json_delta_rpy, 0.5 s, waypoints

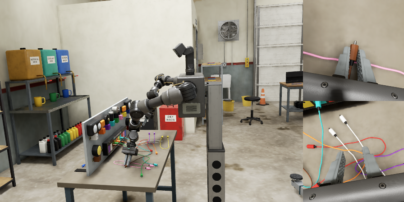R 467 -320 985, 50 -1 -87, 0 -100 0, 33. L 514 167 820, 18 58 -80, 95 -30 -1, 14. Base. Camera 23 1906 1584, 16 -97 -17, -99 -15 -5

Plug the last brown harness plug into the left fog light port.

{"right": {"position": {"x": 0.0, "y": 0.1, "z": -0.1}}, "left": {"position": {"x": -7.4, "y": 1.8, "z": 34.4}, "rotation": {"roll": -3.7, "pitch": 1.5, "yaw": -2.8}, "grip": 0.07}, "base": {"forward": 0.2, "left": 0.0, "turn_left": 0.0}}
